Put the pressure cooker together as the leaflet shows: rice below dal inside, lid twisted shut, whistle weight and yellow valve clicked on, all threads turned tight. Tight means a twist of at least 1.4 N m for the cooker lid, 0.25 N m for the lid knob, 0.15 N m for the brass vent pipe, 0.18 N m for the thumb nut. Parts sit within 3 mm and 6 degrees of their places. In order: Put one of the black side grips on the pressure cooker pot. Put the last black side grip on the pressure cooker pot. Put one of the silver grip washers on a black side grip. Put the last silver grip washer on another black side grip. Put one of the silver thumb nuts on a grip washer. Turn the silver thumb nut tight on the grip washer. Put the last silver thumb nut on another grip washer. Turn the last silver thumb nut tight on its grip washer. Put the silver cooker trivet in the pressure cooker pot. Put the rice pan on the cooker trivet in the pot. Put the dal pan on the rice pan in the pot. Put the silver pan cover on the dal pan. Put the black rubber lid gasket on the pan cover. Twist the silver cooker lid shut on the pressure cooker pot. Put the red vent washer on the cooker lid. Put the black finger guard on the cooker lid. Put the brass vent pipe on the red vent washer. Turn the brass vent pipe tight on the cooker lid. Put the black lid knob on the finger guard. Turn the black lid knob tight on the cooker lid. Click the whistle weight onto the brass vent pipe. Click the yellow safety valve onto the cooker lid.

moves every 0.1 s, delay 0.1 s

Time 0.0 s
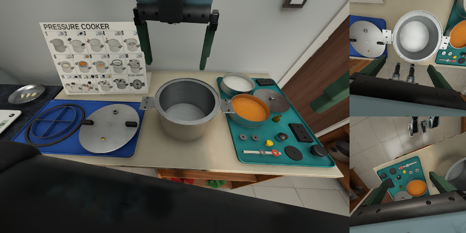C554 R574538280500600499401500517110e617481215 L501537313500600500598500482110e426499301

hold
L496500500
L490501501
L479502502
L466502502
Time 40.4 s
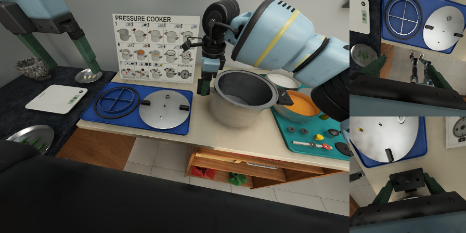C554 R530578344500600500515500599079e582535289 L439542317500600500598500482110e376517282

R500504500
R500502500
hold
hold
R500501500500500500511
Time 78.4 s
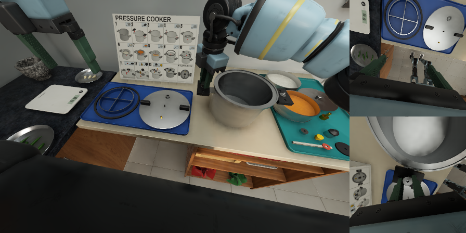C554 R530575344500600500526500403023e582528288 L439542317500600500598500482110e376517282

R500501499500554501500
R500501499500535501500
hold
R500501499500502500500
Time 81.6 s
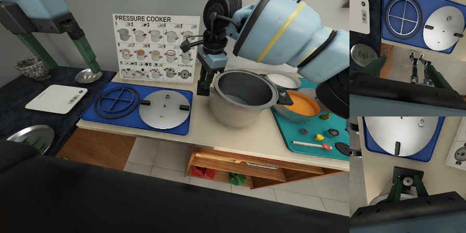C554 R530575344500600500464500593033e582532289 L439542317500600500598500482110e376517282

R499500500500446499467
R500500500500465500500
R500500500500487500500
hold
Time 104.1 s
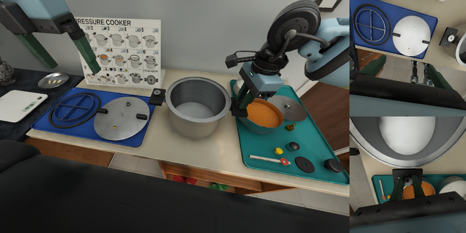C554 R557575319500600500506500600024e616532271 L439542317500600500598500482110e376517282

R501502499500560500500e501494498
R501502499500561501500
R501502499500561501500
R500502499499562501500
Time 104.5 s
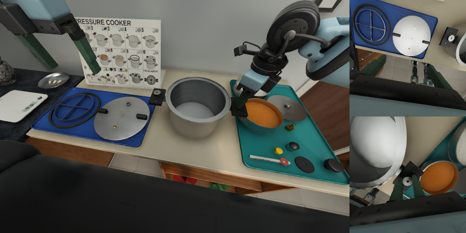C554 R557575319500600500580500559023e616530270 L439542317500600500598500482110e376517282

R500502499499561500500e499495500
R500502499500560501500
R500502499500561501500
R500502499499561501500e500492498
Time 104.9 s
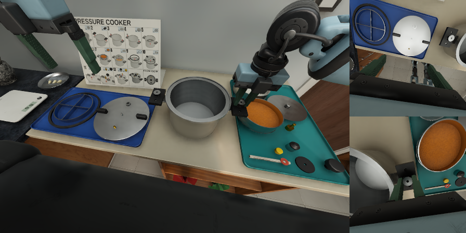C554 R557575319500600501597500474023e616528270 L439542317500600500598500482110e376517282

R500502499500561501500
R500502499500561501500
R500502499500561501500
R500503499500561501500
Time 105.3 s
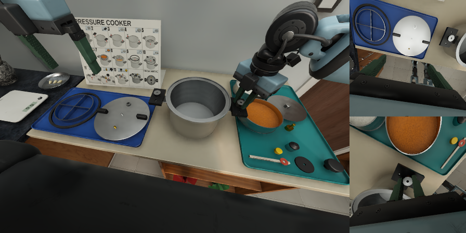C554 R557576319501600500541500409023e616526270 L439542317500600500598500482110e376517282

R500503499500557501500e500494499
R500503499500536501500
hold
hold
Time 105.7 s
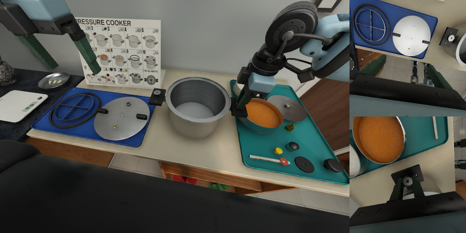C554 R557576319500600500468501405023e616524269 L439542317500600500598500482110e376517282

R500502499499501500500
hold
hold
R500503499500499500510
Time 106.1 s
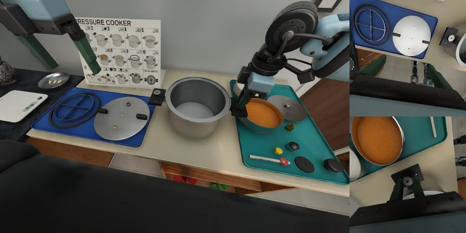C554 R557576319500600500466500406023e615524269 L439542317500600500598500482110e376517282

hold
hold
hold
R500499500500496500500
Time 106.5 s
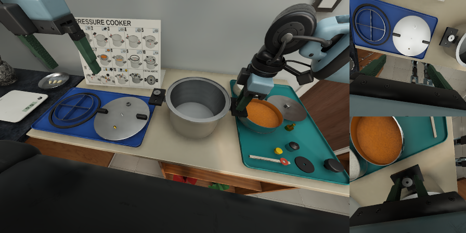C554 R557576319500600500467500406033e616524269 L439542317500600500598500482110e376517282

R500499500500477500500
R500499500500455499500
R500500500500444499500
R500500500500442499500
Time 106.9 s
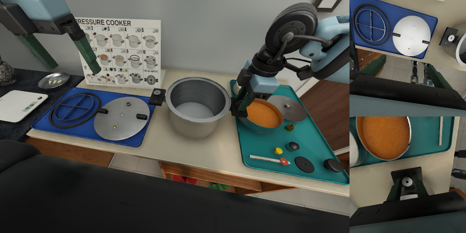C554 R557576319500600500499500400033e616525269 L439542317500600500598500482110e376517282

R501500500500442499500e501503500
R500500500500442499500
R500500500499442499500
R500500500499442499500
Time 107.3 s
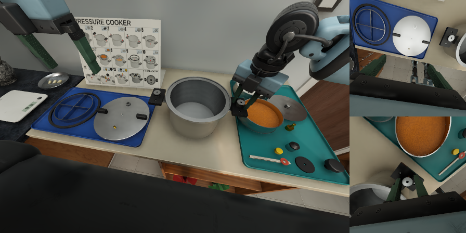C554 R557576319500600500575500434033e616527270 L439542317500600500598500482110e376517282

R500499500500442500500
R500500500500442500500e501504500
R500500500500442499500
R500500500500441499500
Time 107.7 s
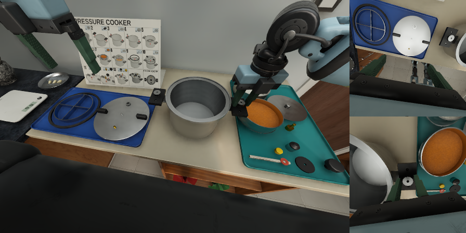C554 R557576319500600500599500513033e616530270 L439542317500600500598500482110e376517282

R500499500500442500500
R500500500500442500500e500501500
R500500500500442499500
R500499500500442499500
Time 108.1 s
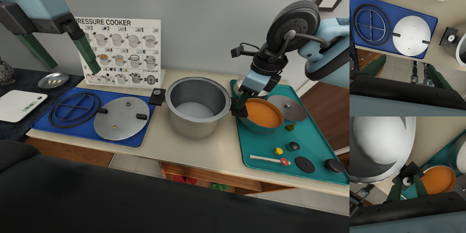C554 R557576319500600500555500584033e616531271 L439542317500600500598500482110e376517282

R500500500500442499500
R500500501500442500500
R500500500500442500500
R500499500500442499500
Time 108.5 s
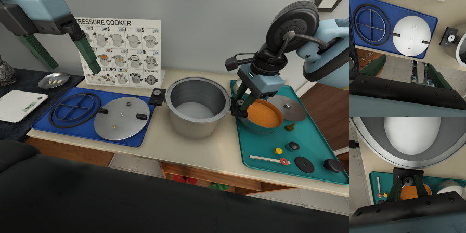C554 R557576319500600500473500596033e616534271 L439542317500600500598500482110e376517282

R501500500500442499500e500500500
R500500500500445499467
R500499500500465500500
R500500500
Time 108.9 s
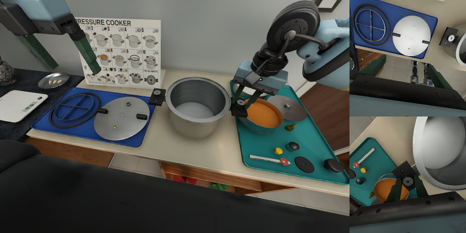C554 R557575319500600500410500544026e616534271 L439542317500600500598500482110e376517282

hold
R500500500500504500500
R500500500500524500500
R500500500500545500500
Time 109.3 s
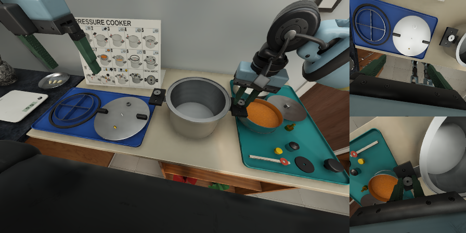C554 R557575319500600500406500535023e616535271 L439542317500600500598500482110e376517282

R500500500500556501500
R500500500500558501500e500494499
R500501500500558501500
R500501500500558501500
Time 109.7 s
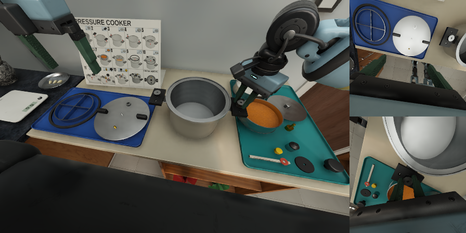C554 R557575319501600500455500589023e616534271 L439542317500600500598500482110e376517282

R500501500501559501500
R500501500501559501500e502496498
R500501500501558501500
R500501500501558501500
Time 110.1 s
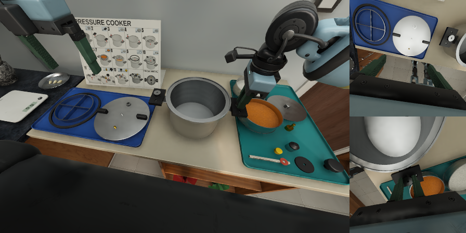C554 R557575319501600500538500592023e616532271 L439542317500600500598500482110e376517282

R500501500501558501500e501495498
R500501500501558501500
R500501500500558501500
R500501500500558501500e502495497
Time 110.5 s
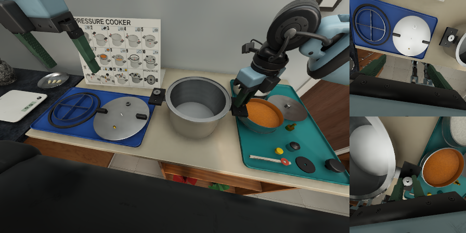C554 R557575319501600500595499532023e616529270 L439541316500600500598500482110e376517282

R500501500500558501500
R500501500500559501500
R500501500501558501500
R500501500501558501500e502495497
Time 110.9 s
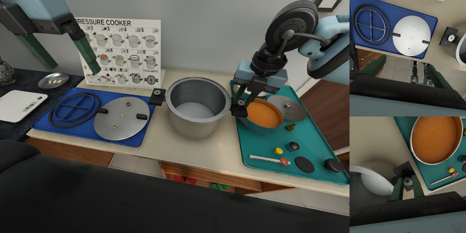C554 R557575319501600500586499449023e616528270 L439542317500600500598500482110e376517282

R500501500501559502500
R500501500501558502500
R500501500500558501500e501493498
R500501500500554501500
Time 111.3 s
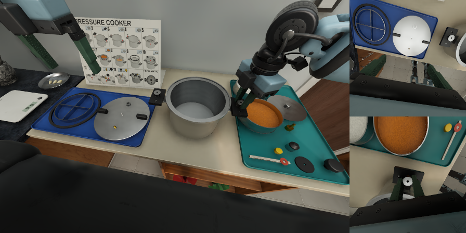C554 R557575319501600500517500402023e616526270 L439542317500600500598500482110e376517282

R500501500500535501500
hold
hold
hold
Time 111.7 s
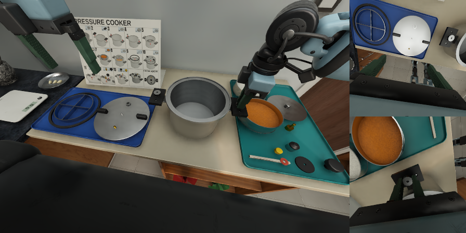C554 R557575319500600500466500406023e615524269 L439542317500600500598500482110e376517282

R500501500500500500510
hold
hold
hold
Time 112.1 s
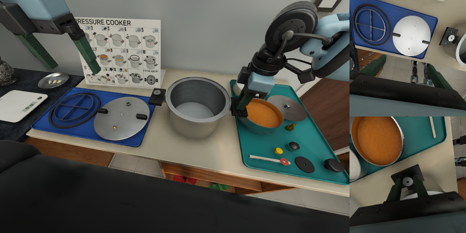C554 R557576319501600500466500406033e615524269 L439542317500600500598500482110e376517282

R500499500501487500500
R500500500500464500500
R500500500500448500500
R500500500500443500500
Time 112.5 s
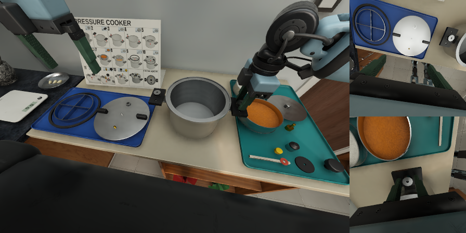C554 R557576319500600500499500400033e616525269 L439542317500600500598500482110e376517282

R500500500500442499500e501503500
R500500500500441499500
R500500500500441499500
R500500500500442499500
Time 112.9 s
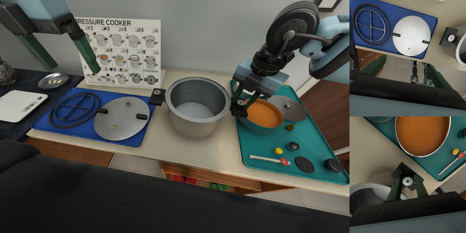C554 R557576319500600500575500434033e616527270 L439542317500600500598500482110e376517282

R500500500500443500500
R500500500500443500500e501504500
R500500500500442499500
R500500500500442499500
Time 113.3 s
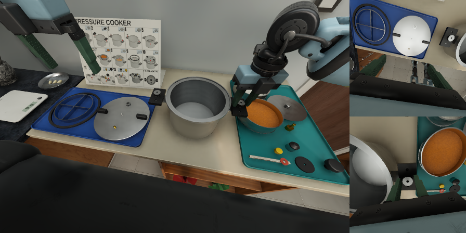C554 R557575319500600500599500513033e616530270 L439542317500600500598500482110e376517282

R500500500500442499500
R500500501500442500500e500501500
R500500500500442500500
R500500500500442499500
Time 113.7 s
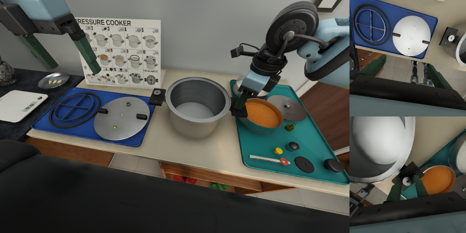C554 R557576319500600500555500584033e616532271 L439542317500600500598500482110e376517282

R500501500500442499500
R500500500500441499500
R500500500500442500500
R500500500500442500500
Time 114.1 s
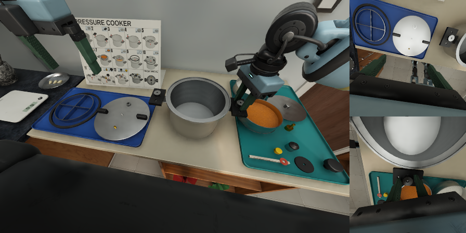C554 R557576319500600500472500596033e616534271 L439543317500600500598500482110e376517282

R500500500500442499500e499500501
R500500500500442499500
R500499500500455499467
R500500500500478500500
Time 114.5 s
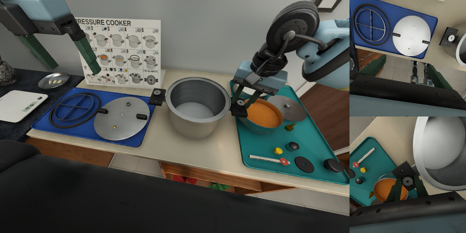C554 R557576319500600500410500544030e616534271 L439542317500600500598500482110e376517282

R500500500500494500500
hold
R500500500500513500500
R500500500500536500500
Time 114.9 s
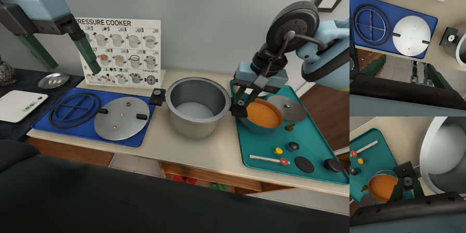C554 R557576319500600500406500535023e616535271 L439542317500600500598500482110e376517282

R500500500500552501500
R500500500500557501500e501496499
R500500500500558501500
R500501500501559501500
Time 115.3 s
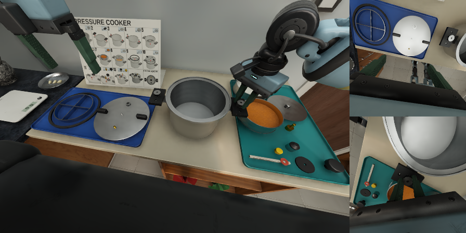C554 R557575319501600500455501589023e616533271 L439542317500600500598500482110e376517282

R500501500501558501500e501495498
R500501500501558501500
R500501500501559501500
R500501500501559501500
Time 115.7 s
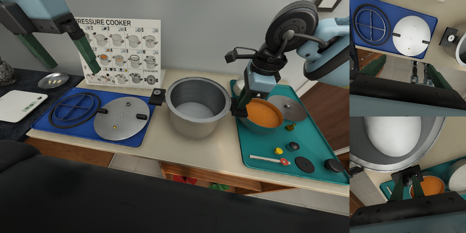C554 R557575319501600499538500593023e616532271 L439542317500600500598500482110e376517282

R500501500501558501500e501494498
R500501500501558501500
R500501500501559501500
R500501500501558501500
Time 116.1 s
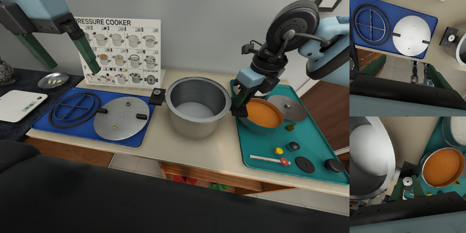C554 R557575319501600500595499531023e616530270 L439542317500600500598500482110e376517282

R500501500500557501500e501495498
R500501500500558501500
R500501500500558501500
R500501500500559501500
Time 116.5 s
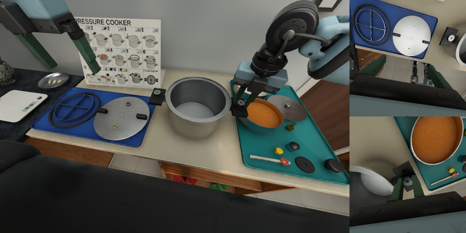C554 R557575319501600500586499449023e616528270 L439542317500600500598500482110e376517282

R500501500501559501500e500492498
R500501500501558501500
R500501500501558501500
R500501500501558501500
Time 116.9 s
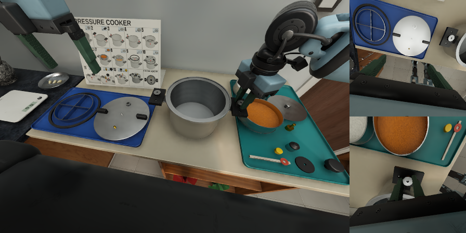C554 R557575319501600500518499402023e615525270 L439542317500600500598500482110e376517282

R500501500501545501500
R500501500501522501500
hold
hold
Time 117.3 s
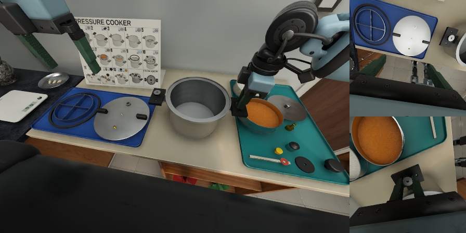C554 R557575319501600500466500406023e615524269 L439542317500600500598500482110e376517282

R500501500500500500510
hold
hold
hold
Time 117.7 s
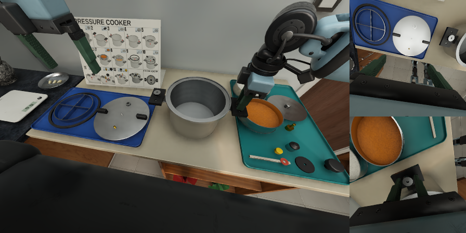C554 R557576319501600499466500406033e615524269 L439542317500600500598500482110e376517282

R500500500501496500500
R500500500500476500500
R500500500500455500500e501503500
R500500500500445500500
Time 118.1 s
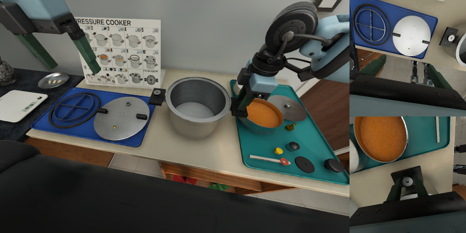C554 R557576319500600500489500401033e616525269 L439542317500600500598500482110e376517282

R500500500500443499500
R501500500500443499500
R500499501500443500500e500504501
R500500500500443499500
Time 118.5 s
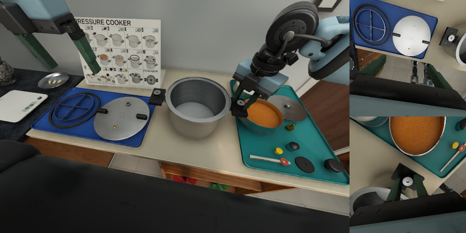C554 R557576319500600500566500425033e616527270 L439542317500600500598500482110e376517282

R500500500500442499500
R500500500500443499500
R500500500500443500500e501504500
R500500500500442500500
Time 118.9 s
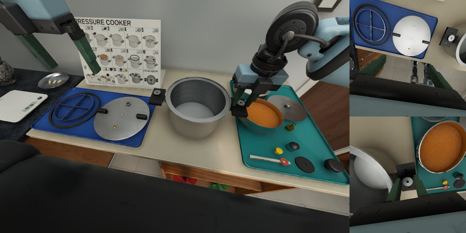C554 R557576319500600500600500500033e616530270 L439542317500600500598500482110e376517282

R500500500500442499500
R500500500500443499500
R499500500500443500500e500501500
R500500500500443499500
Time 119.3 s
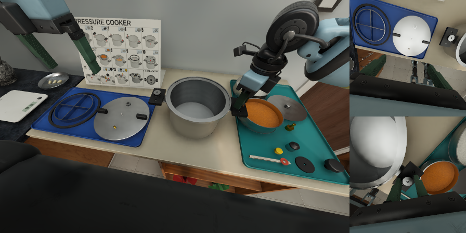C554 R557576319500600500566500576033e616532271 L439542317500600500598500482110e376517282

R501500500500443499500
R500501500500443499500
R500500500500443500500
R500500500500442500500
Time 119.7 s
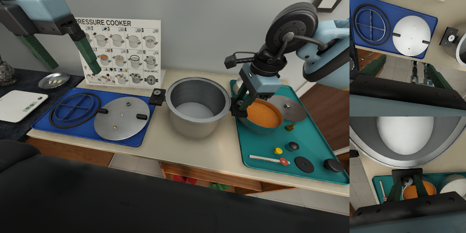C554 R557576319500600500488500599033e616533271 L439542317500600500598500482110e376517282

R500500500500442499500
R500500500500443499500e499500501
R500500500500443499500
R500500500500443499500
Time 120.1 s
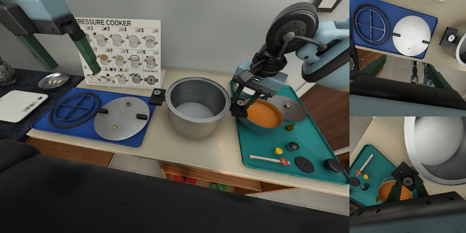C554 R557576319500600500418500557033e616535271 L439542317500600500598500482110e376517282

R500500500500443499500
R500500500500443499500
R500500500500446499467
R500500500500466500500
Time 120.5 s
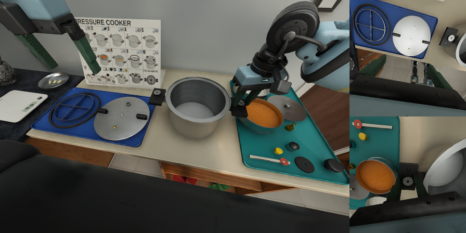C554 R557576319500600500403500476033e616536271 L439542317500600500598500482110e376517282

R500500500500487500500
hold
hold
hold
R500500500500525500504e501495499
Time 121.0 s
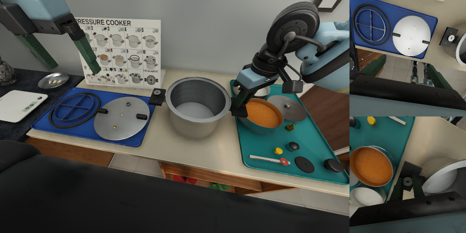C554 R557576319500600500410500457023e616537272 L439542317500600500598500482110e376517282

R500500500500549500500
R500500500500558501500
R500500500500558501500
R500500500500559501500e500494499
